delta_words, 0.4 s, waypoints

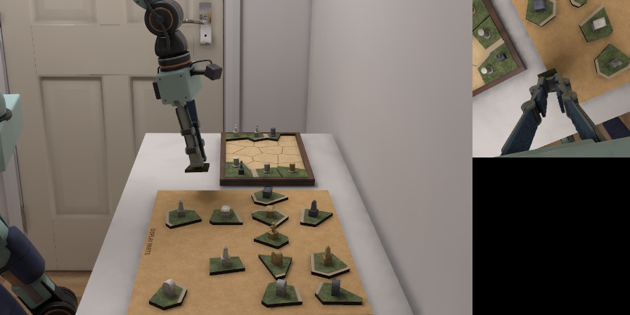R -77 461 1219, 21 98 -4, -19 0 -98, 15. Base. Camera 553, 0 36 93, 100 -1 0

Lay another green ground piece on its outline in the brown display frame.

R right 83 up 2 away 133 ccw 2 close 6 B500500500
